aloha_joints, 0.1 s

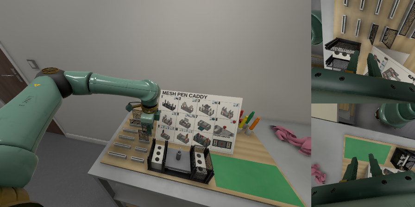R joints 133 62 -112 109 147 -116 47, 434 -327 281, -1 0 -100, -58 81 0, 29. L joints 110 44 -107 109 125 -96 14, 460 195 160, 0 0 -100, 98 20 0, 23. Torso joints 331. Base. Camera 150 35 546, 76 33 -56, 39 -92 0
[1.919, 0.759, -1.860, 1.899, 2.186, -1.668, 0.236, 0.21, 2.314, 1.087, -1.958, 1.895, 2.566, -2.026, 0.822, 0.26, 0.331, 0.000, 0.000, 0.000]

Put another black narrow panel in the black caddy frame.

[1.887, 0.844, -1.860, 1.867, 2.155, -1.677, 0.135, 0.21, 2.314, 1.087, -1.959, 1.894, 2.566, -2.027, 0.821, 0.26, 0.331, 0.000, 0.000, 0.000]
